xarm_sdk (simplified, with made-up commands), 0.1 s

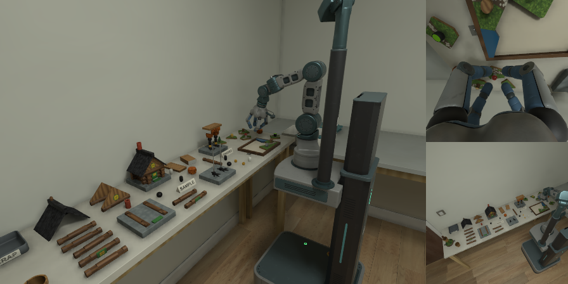R 469 -202 106, 34 -17 -92, 76 63 17, 35, tips 0 -27 157, 27 0 158, 0 27 157, -27 0 157. Base. Camera -292 1153 562, 60 -73 -34, -78 -62 -4
arm.set_servo_cartesian([468.7, -201.5, 105.9, 169.6, 20.0, 125.8])
arm.set_gripper_position(185)
arm.move_thumb(0.0, -27.0, 157.4)
arm.move_index(27.0, 0.0, 157.5)
arm.move_middle(0.0, 27.0, 157.4)
arm.move_ring(-26.9, 0.0, 157.3)
base.move(0.0, 0.0, 0.0)

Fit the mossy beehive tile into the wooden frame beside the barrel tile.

arm.set_servo_cartesian([527.5, -196.9, 105.9, 169.2, 23.1, 131.2])
arm.move_thumb(0.0, -27.2, 157.4)
arm.move_index(26.6, 0.0, 157.4)
arm.move_middle(0.0, 27.1, 157.3)
arm.move_ring(-26.8, 0.0, 157.1)
